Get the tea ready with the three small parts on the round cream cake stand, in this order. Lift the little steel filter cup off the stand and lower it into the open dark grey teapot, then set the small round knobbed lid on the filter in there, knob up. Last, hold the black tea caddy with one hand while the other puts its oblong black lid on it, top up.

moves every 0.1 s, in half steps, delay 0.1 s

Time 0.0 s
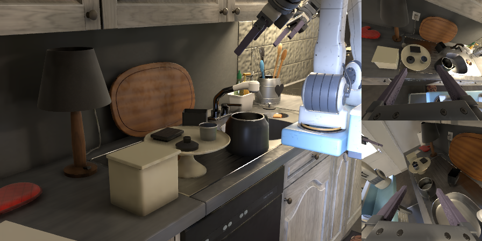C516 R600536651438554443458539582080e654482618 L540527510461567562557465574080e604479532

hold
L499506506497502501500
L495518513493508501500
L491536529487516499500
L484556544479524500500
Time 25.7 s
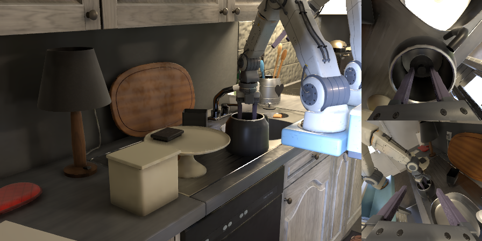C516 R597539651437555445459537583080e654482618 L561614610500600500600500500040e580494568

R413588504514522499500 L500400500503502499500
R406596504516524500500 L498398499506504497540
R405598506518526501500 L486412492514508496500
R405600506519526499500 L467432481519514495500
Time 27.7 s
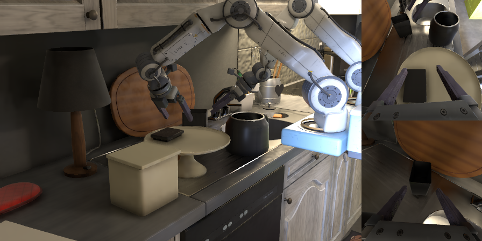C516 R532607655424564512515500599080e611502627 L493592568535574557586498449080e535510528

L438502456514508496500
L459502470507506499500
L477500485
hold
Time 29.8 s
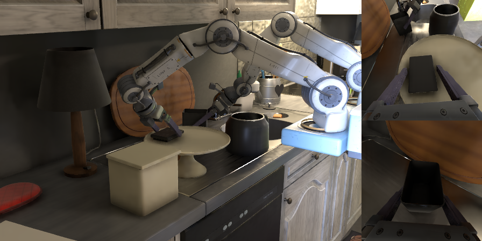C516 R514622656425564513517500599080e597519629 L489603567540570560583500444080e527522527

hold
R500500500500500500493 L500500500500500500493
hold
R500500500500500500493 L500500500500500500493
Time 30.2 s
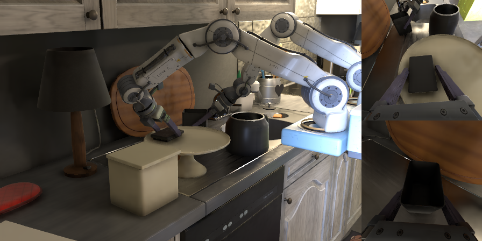C516 R513622656425564513517500599073e596519629 L489603567540570560583500444073e527522527

hold
R500500500500500500493 L500500500500500500493
hold
L500500500500500500493
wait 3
R500486500500498500500 L502484501500502500500
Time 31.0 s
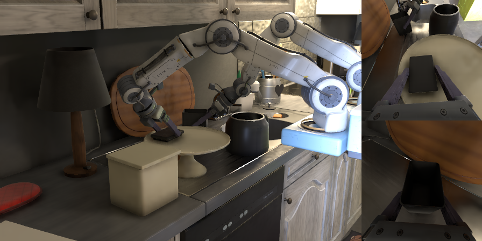C516 R513622656425564513517500599069e596519629 L489603567540570560583500444069e527522527

R501474498500496500500 L505468507500506500500
R505464496500486500500 L520454530500512500500
R510468490500474500500 L537450557500518500500
R525476480500464500500 L556460584500522500500
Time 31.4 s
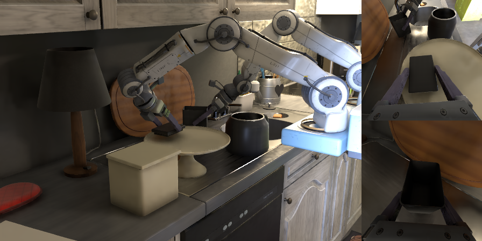C516 R514618656424564509512500599069e598517629 L490598570542570558581500441069e528520528

R539486467500458500500 L566474604500524500500
R559492453500456500500 L572486612501526498500
R570498445500456500500 L575492616501526498500
R575502444500456500500 L575494616501528498500
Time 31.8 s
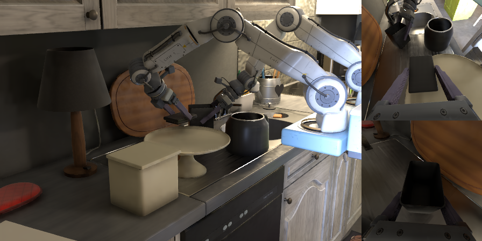C516 R521616650424565491488499599069e602514633 L501594587550570551571500430069e532515538

R571504448499460502500 L575494616500528500500
R556504458498468499500 L575494616500530500500
R542504471498478499500 L575496616500528500500
R523500483 L575496616502528501500
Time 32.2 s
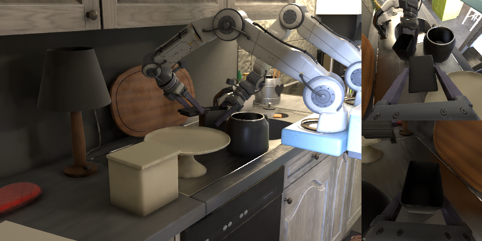C516 R532617642428564475467500594069e606512635 L514593607558570542558499419069e536515551

L572496616502526501500
L572496616503524499500
L571498614501522498500
L566506604501520498500
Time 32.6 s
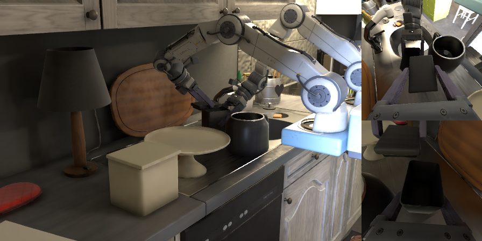C516 R534617640429564472464500593069e607511636 L527592626564570532545500411069e541519565

L557514587500516500500
L538522558500510500500
L521524532
L508518514
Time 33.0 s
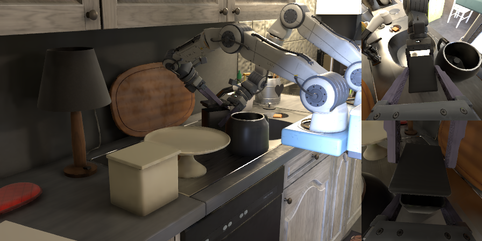C516 R534617640429565472464500593069e607511636 L535595640567570526537500407069e544527575

L502510505
hold
L500502500
hold
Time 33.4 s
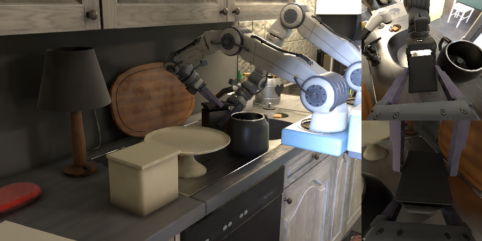C516 R534617640429564472464500593069e607511636 L536597641567569526537500407069e544529577

hold
L503504499500502500500
L503510499500504500500
L503514499
L502514501
L500514500
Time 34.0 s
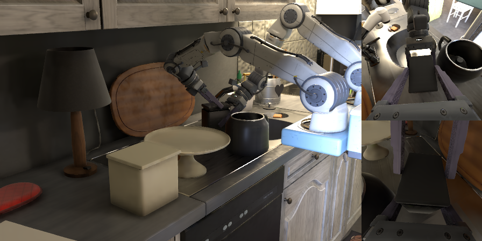C516 R534617640429565472464500593069e607511636 L536598641567569525535500406069e544530577

L500512500
L500510500
hold
L500502500
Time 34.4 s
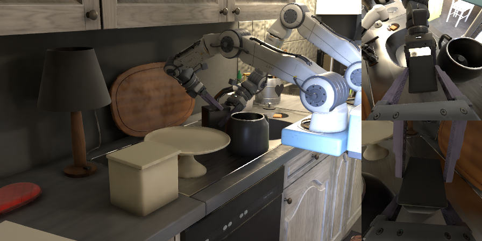C516 R534617640429565472464500593069e607512636 L536600641567569525535500406069e544531578

hold
hold
L500502500500500500511
hold
hold
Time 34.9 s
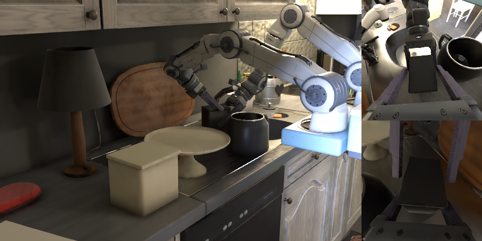C516 R534617640429565472464500593069e607512636 L536601641567569525535500406080e544531578

hold
L498492499
L497480498
L491466495
L486454492
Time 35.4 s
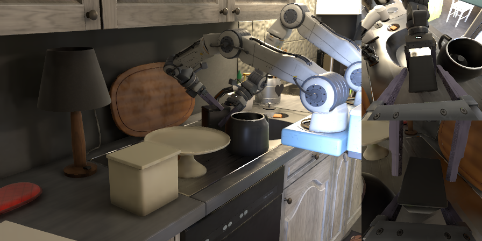C516 R534617640429564472464500593069e607511636 L536599641567569525535500406080e543531577

R495500504500504500500 L480454475
R483500514500510500500 L475460451
R466500524500520500500 L470472423
R450498536501532503500 L467482403
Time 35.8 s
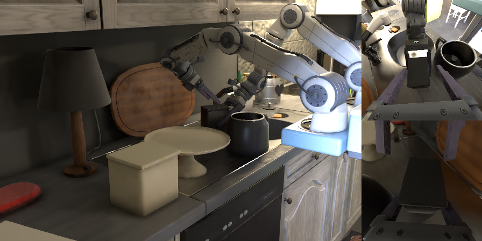C516 R532617642428565475467500594069e607512636 L532592636567569525535500406080e543528575

R441500545499540502500 L466488398
R432500551500544500500 L470490407
R433502554500546500500 L476492424
R438502550502548501500 L482494446
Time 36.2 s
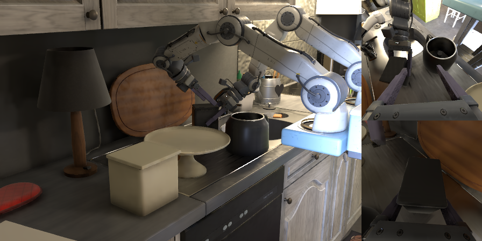C516 R520617651424564494492500600069e602514633 L526589618567569526535500407080e540519564

R452504540502544501500 L491498467
R468508528500536500500 L495500484
R484512516500524500500
R493516508
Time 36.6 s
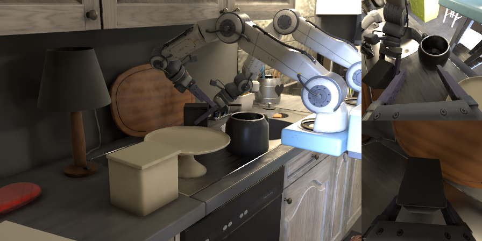C516 R514618656424564510513500599069e599516630 L525589614567569526535500406080e540518562

R499520502
R500520500
R500514500
hold
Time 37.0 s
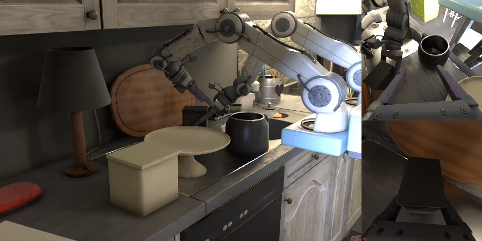C516 R513622656425564513517500599069e597519629 L525589614567569525535500406080e540518562

hold
hold
R500502500500500500510
hold
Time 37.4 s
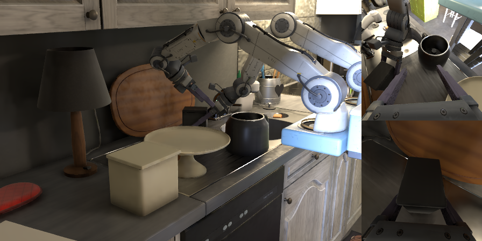C516 R513622656425564513517500599072e596519629 L525589614567569525535500406080e540518562

hold
hold
R507494499
R518484496
R535470495
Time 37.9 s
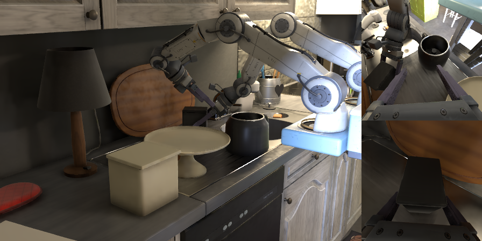C516 R514622656424564513517500599079e596520629 L525589614567569525535500406080e540518562

R552456490
R568442490
R581428486
R581412483
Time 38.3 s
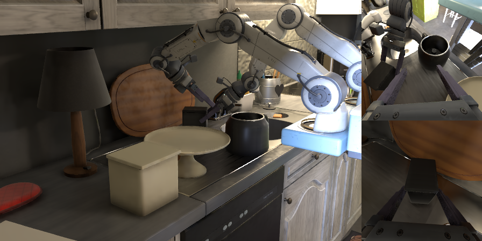C516 R523614655424564513517500599079e602512628 L525589614567569525535500406080e540518562

R570394482
R554384482
R541384484
R532402488
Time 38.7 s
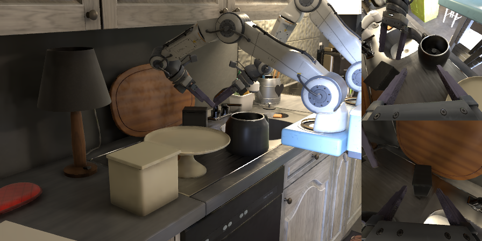C516 R534597652424564513517500599079e615497623 L525589614568569525535500406080e540518562

R520430493
R512458495
R505478498
R503490499
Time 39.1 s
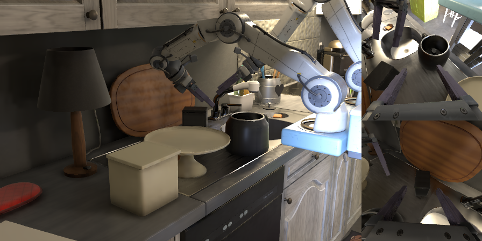C516 R538585651424564513517500599079e626489617 L525589614567569525535500406080e540518562

hold
hold
hold
hold
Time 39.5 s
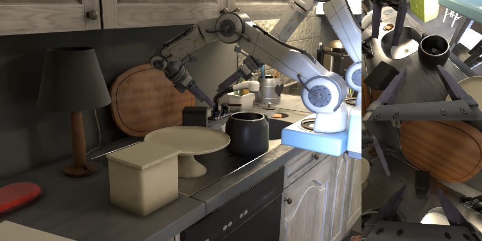C516 R538584651425564513517500599079e627488616 L525589614567569525535500406080e540518562

hold
hold
hold
hold
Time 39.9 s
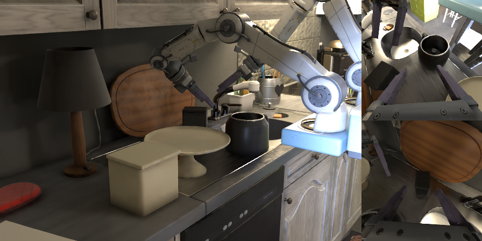C516 R538584651424564513517500599079e627488616 L525589614567569525535500406080e540518562

hold
hold
hold
hold
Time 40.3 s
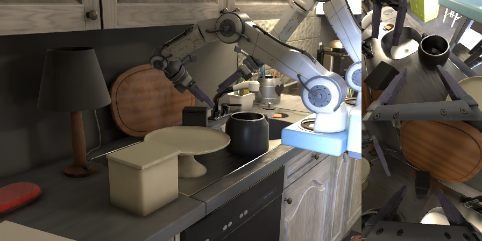C516 R538584651424564513517500599079e627488616 L525589614567569525535500406080e540518562

done
